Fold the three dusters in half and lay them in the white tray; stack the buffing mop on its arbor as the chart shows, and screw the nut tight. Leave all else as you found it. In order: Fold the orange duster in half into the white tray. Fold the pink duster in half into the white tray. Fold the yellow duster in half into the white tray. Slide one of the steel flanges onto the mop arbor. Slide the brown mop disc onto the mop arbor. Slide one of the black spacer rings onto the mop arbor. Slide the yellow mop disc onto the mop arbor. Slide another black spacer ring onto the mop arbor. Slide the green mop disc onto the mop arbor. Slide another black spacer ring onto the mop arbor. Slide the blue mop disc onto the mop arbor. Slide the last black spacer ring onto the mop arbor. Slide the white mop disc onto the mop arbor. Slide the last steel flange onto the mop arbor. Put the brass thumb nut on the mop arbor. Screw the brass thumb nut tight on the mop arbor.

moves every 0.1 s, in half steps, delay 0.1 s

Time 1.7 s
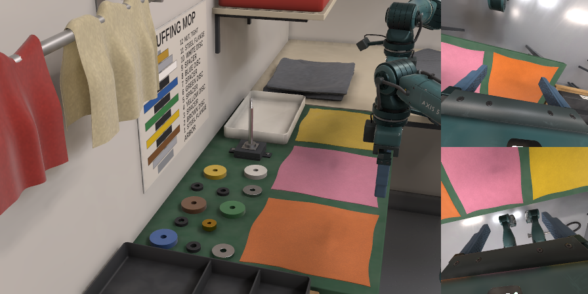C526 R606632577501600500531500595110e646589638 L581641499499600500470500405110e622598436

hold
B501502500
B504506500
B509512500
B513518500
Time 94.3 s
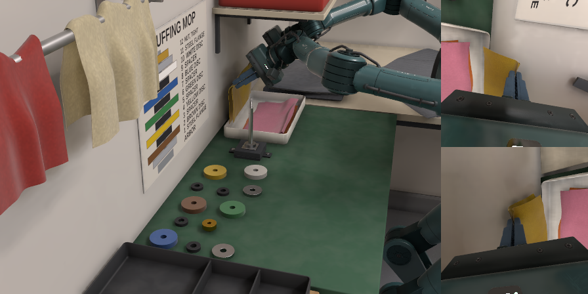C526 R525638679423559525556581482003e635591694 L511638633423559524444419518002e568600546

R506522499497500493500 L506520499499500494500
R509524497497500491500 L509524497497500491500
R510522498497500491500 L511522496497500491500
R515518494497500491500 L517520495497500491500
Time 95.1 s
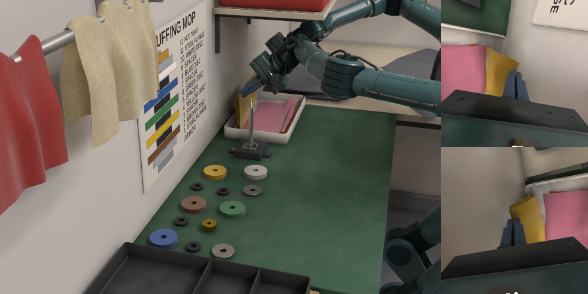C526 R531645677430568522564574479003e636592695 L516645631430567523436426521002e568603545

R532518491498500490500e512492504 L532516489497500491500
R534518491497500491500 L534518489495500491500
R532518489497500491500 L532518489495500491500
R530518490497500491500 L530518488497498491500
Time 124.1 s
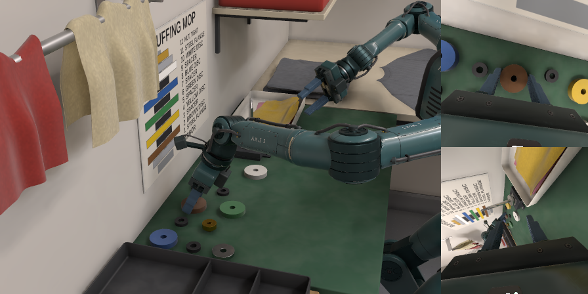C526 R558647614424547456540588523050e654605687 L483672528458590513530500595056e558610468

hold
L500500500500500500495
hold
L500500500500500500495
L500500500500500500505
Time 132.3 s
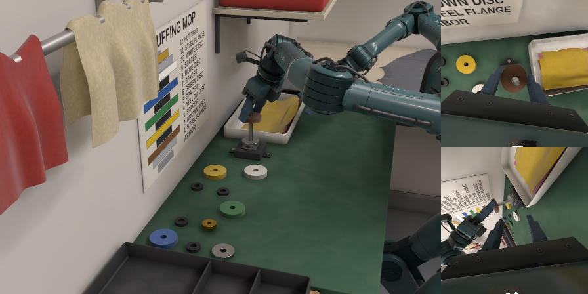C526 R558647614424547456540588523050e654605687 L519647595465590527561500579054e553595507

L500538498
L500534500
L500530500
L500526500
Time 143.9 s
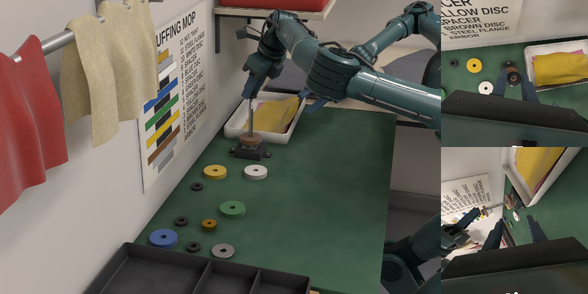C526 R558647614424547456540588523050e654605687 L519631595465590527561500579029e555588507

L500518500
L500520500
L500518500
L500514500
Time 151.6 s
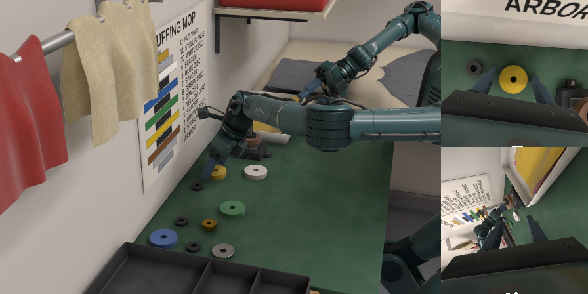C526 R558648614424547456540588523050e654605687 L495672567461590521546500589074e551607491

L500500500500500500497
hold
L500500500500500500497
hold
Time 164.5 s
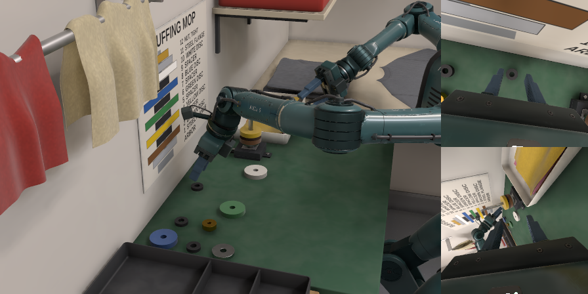C526 R558647614424547456540588523050e654606687 L485664549459590514533500595045e553604482

L498502500
hold
L500500500
hold
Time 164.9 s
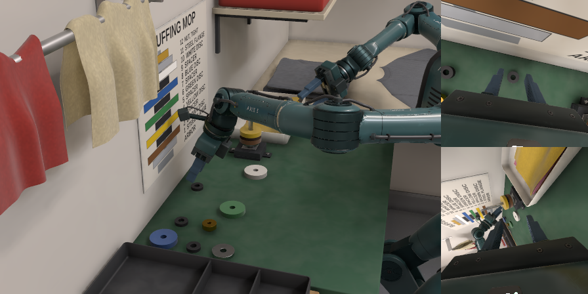C526 R558647614424547456540588523050e654606687 L484664549459590513530500595045e553604483

hold
L500512500e500498502
L502524502500500500497
L502526502
L500522500
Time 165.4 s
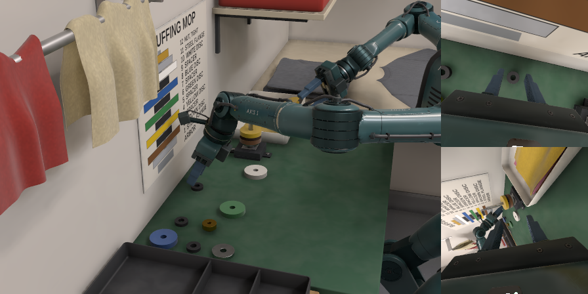C526 R558647614424547456540588523050e654605687 L484667549459590513530500595042e553604484

L500518500
L500516500500500500497
L500514500
L500510498
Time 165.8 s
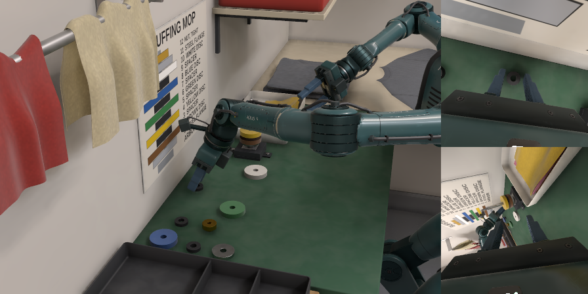C526 R558647614424547456540588523050e654605687 L484671549459590513531500595039e553606484

hold
hold
L500500500500500500497
L500500500500500500496
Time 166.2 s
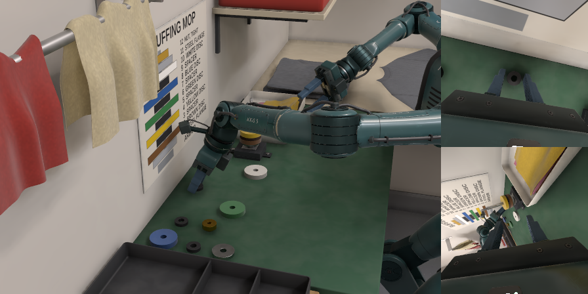C526 R558647614424547456540588523050e654605687 L484672549459590513530500595036e553607484

L500500500500500500497
hold
L500500500500500500497
hold
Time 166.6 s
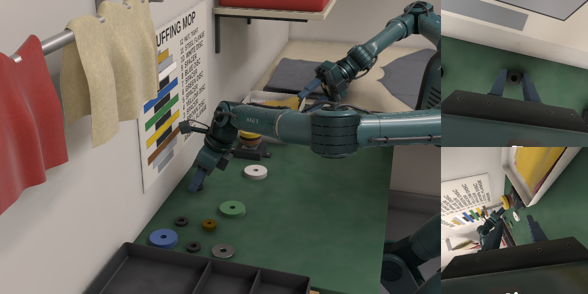C526 R558647614424547456540588523050e654605687 L484672549459590513530500595030e553607484

L500500500500500500497
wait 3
L500486500
L500472500
L500464500
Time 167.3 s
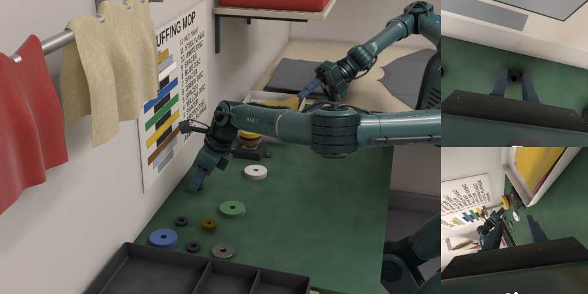C526 R558648614424547456540588523050e654605687 L484671549459590513530500595029e553607484

L502464502
L509458505500506500500
L519452509500512500500
L530444513500514500500e508468485
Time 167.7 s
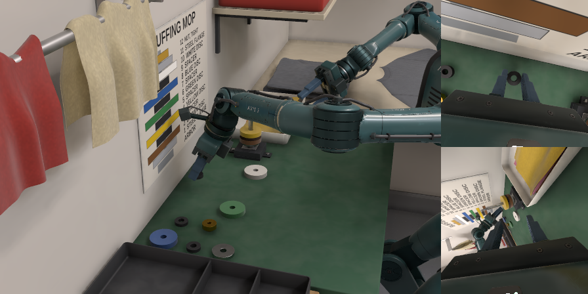C526 R558648614424547456540588523050e654605687 L485663549459590514532500595029e553603483

L541438521500514500500e510462485
L553436526500512500500
L556436531500512500500
L555440535500514500500
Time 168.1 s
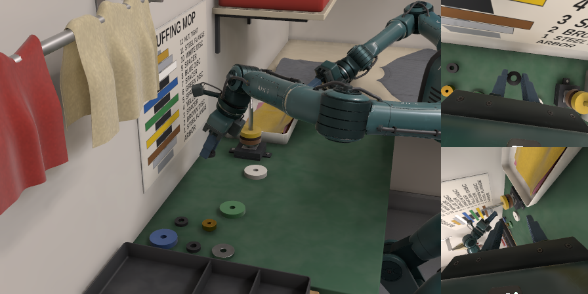C526 R558647614424547456540588523050e654605687 L494650554460590518541500591029e555596480

L554444541500514498500
L550452544500514498500
L542458545500514500500
L535466550500512500500e499476532
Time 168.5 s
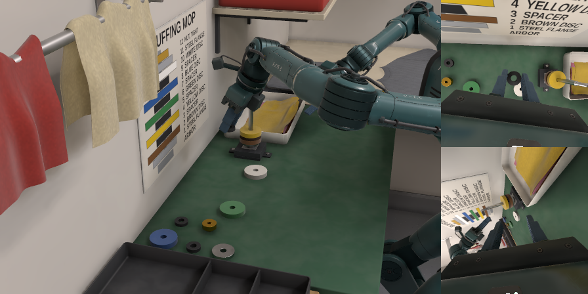C526 R558647614424547456540588523050e654605687 L505637562462590523551500586029e556591481

L530472555500508500500e498476540
L529476563500508500500e497482548
L526480565500508500500e496486552
L525486563500508500500e498488552
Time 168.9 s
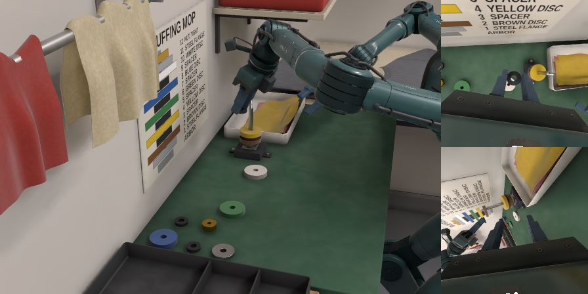C526 R558647614424547456540588523050e654605687 L512631574464590525557500582029e556586489

L521490558500506500500
L518496555500504500500
L514502553
L509504544
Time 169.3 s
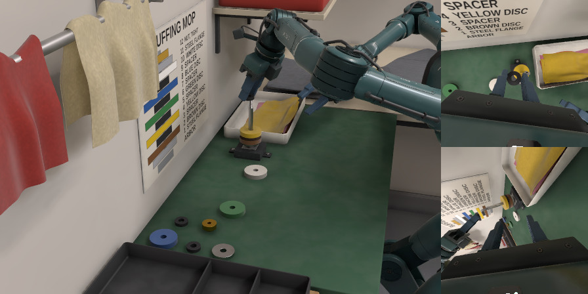C526 R558647614424547456540588523050e654605687 L517629587465590526561500579029e556584500

L505504533
L503508519
L503510509
L502508502
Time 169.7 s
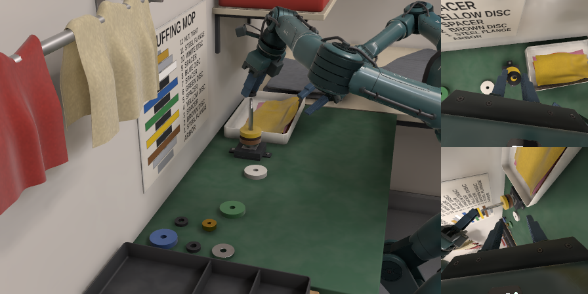C526 R558647614424547456540588523050e654605687 L519630595465590527561500579029e555585507

hold
hold
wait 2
L500502500
L500506500
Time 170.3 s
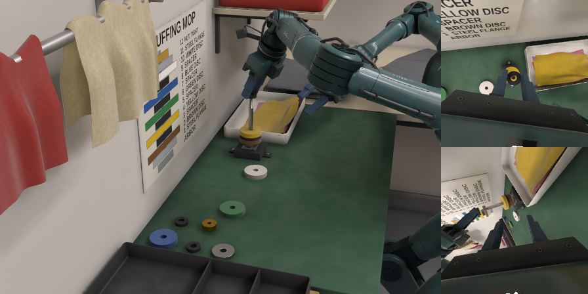C526 R558647614424547456540588523050e654605687 L519631595465590527561500579029e555586507

L500512500
L500516502
L500518502
L500520500
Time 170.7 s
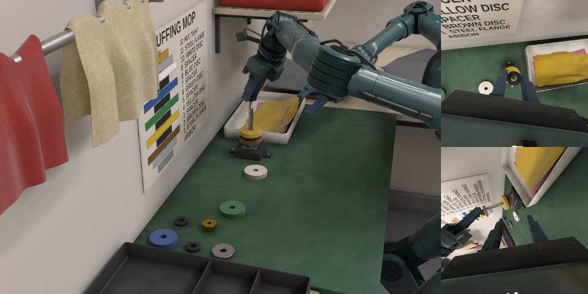C526 R558647614424547456540588523050e654605687 L519633595465590527561500579029e555587507

L500520500
L500518500
L500514500e500500500
L500510500e500498500
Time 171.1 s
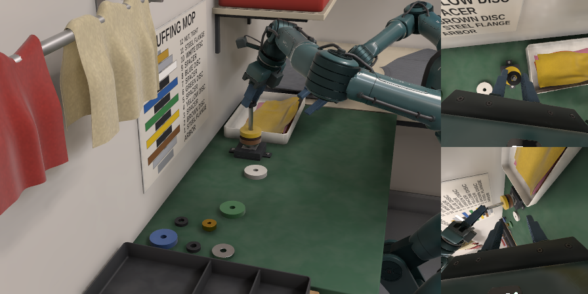C526 R558647614424547456540588523050e654605687 L519637595465590527561500579029e554589507

L500508500
L500508500
L500506500
L500504500
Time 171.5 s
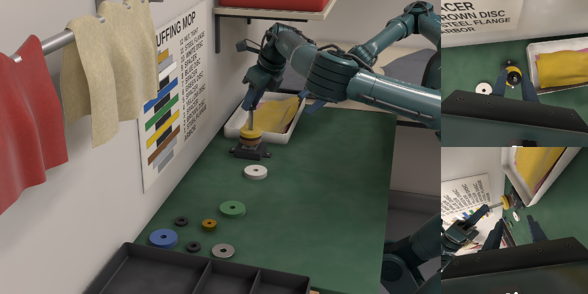C526 R558648614424547456540588523050e654605687 L519639595465590527561500579029e554589507

hold
hold
hold
L500514500
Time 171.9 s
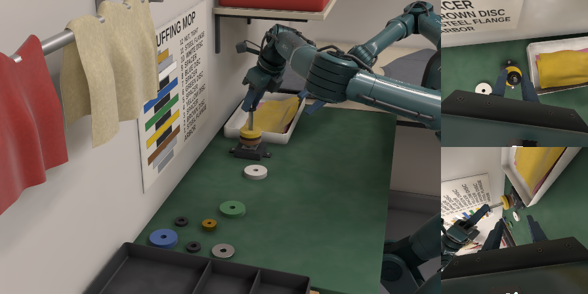C526 R558647614424547456540588523050e654605687 L519640595465590527561500579029e554589507

L500530500
L500536500
L500532500
L500528500
